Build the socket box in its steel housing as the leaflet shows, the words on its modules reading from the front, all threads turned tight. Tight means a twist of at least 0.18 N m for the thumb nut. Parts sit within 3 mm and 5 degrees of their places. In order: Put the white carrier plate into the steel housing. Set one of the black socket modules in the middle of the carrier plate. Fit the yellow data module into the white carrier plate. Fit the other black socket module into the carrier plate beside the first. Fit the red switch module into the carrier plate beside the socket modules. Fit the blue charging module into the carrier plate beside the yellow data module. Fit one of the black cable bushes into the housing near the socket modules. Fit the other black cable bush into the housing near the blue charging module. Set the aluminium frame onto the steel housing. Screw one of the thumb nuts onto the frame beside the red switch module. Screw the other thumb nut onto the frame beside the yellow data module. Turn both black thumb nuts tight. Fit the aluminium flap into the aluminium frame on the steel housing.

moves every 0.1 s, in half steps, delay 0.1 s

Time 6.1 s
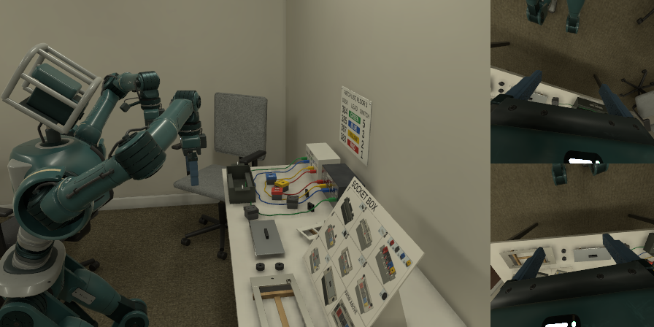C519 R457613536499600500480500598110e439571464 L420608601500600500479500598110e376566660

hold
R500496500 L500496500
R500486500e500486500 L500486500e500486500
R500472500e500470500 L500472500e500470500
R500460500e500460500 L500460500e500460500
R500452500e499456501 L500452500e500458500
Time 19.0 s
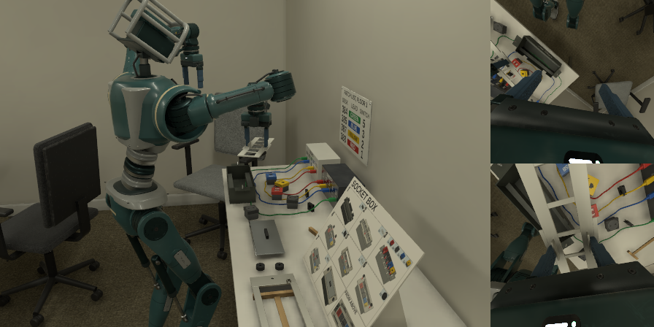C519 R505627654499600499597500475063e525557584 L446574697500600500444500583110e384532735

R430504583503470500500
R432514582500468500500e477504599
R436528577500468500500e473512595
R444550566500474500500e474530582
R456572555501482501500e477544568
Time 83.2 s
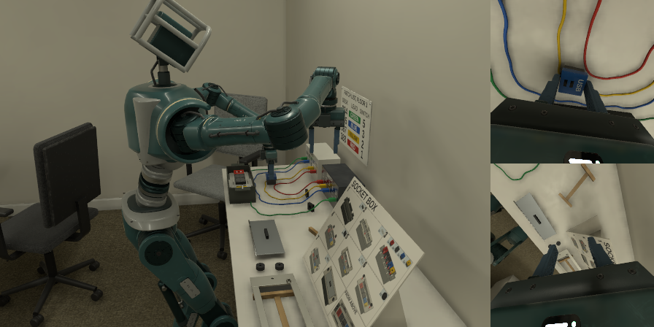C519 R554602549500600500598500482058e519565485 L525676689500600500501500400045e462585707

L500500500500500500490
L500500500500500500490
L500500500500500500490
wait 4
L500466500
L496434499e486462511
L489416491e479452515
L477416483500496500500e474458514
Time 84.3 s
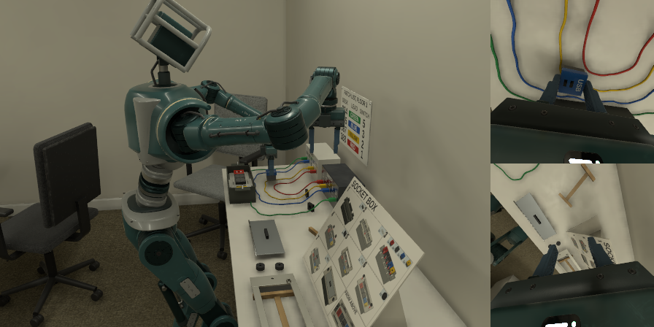C519 R554602549500600500598500482058e519565485 L525667689500600500501500400044e459579709

L473436476500474500500e477466511
L469462474500448503500
L466476472499436501500
L462486467499434501500
L458494463500434500500
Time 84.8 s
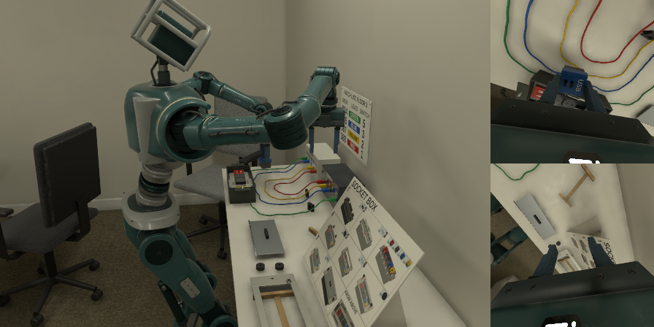C519 R554602549500600500598500481058e519565485 L517654682501600500539500408044e453573712

L455498460500434500500
L454500459499434501500
L452500457499432501500
L451500456500432503500e490494504
L452500457501432501500e496492501
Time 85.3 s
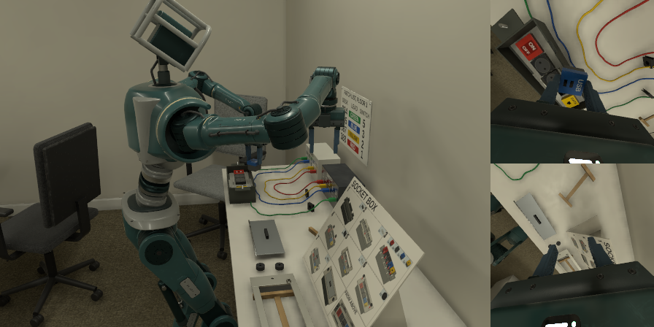C519 R554602549500600500598500482058e519565485 L504653670501600500586499448044e448572714

L452500457500434500500
L455502460499436501500
L462508467499448501500
L475514477500464500500
L486510489500480500500
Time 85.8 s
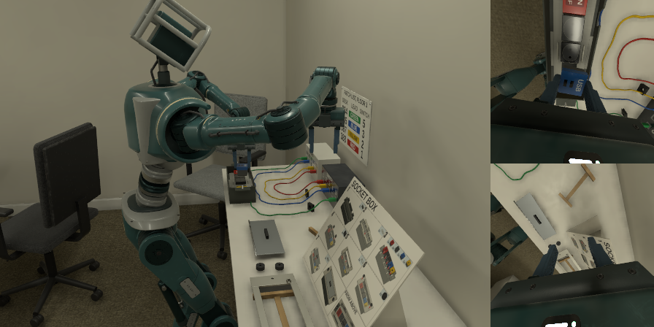C519 R554602549500600500598500481058e519565485 L493654661500600500600500497044e448573714

hold
L500500500
hold
hold
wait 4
L501526499501500501500
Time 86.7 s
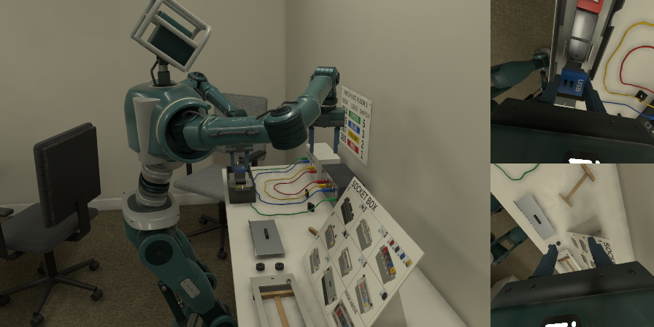C519 R554602549500600500598500482058e519565485 L492655659500600500600500506044e448574714

L504552496
L503554497e524518490
L501544499
L500536500
L500532500
